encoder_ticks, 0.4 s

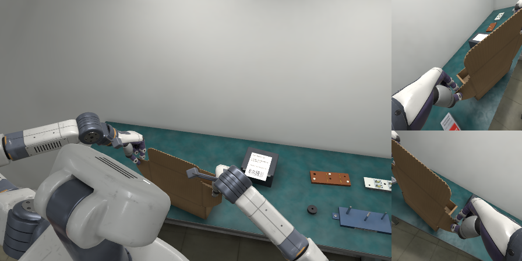R joints 49 26 -56 123 36 -90 60, 471 0 179, -6 21 -98, 96 27 0, 0, tips 16 38 124, 17 51 125, 6 44 72, -10 40 64, -21 39 57. L joints 54 80 -61 123 75 -49 32, 473 280 177, -6 -21 -98, -96 28 0, 0, tips 16 -40 124, 17 -53 125, 6 -43 71, -10 -40 63, -21 -40 56. Torso joints 717. Camera -83 -240 1028, 63 34 -70, 45 -89 -3
2604,2344,1415,3449,2457,1022,2734,0,16,38,124,17,51,125,6,44,72,-10,40,64,-21,39,57,2658,2964,1358,3444,2896,1486,2410,0,16,-40,124,17,-53,125,6,-43,71,-10,-40,63,-21,-40,56,717

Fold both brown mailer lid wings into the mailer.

2660,2371,1410,3353,2661,1160,2413,0,18,61,115,21,30,115,6,44,67,-10,40,59,-21,39,54,2728,2896,1325,3321,3134,1430,1964,0,18,-62,114,20,-32,115,6,-44,67,-10,-40,60,-21,-40,54,716
